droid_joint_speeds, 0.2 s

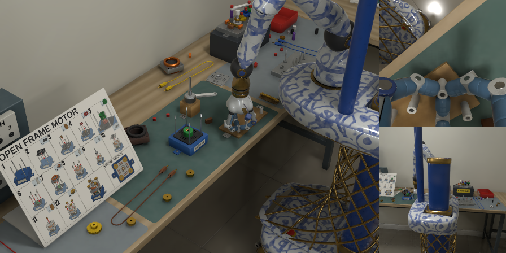R joints -63 39 -9 128 23 15 12, 258 289 25, -1 0 -100, 92 38 -1, 7, tips 0 -12 132, 10 6 132, -9 5 132. Torso joints 581. Base. Camera -584 1631 1257, 49 -62 -61, -78 -62 0

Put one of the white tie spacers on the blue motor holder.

[-0.22, -0.38, -0.27, 0.01, -0.13, 0.40, 0.17, 1.00, 0.000, 0.000, 0.000, 0.000, 0.000, 0.000, 0.000, 0.000, 0.000, 0.000, 0.000, 0.000, 0.00]
